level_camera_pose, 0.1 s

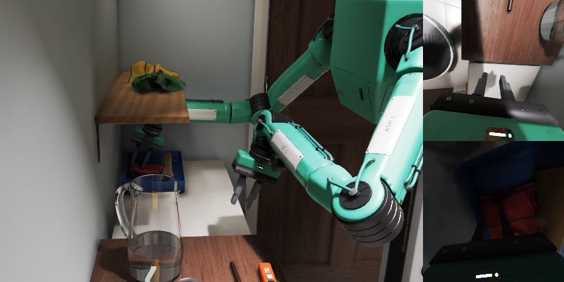R -252 578 1585, -37 93 -4, 92 38 8, 30. L 88 490 1075, -35 94 -4, -93 -35 -10, 28. Base. Camera 618, 1 30 96, 100 -2 0
R437645646463593496592538508030 L522623519465594496407465490028 B500500500

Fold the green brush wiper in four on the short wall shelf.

R438643646460591496591540509030
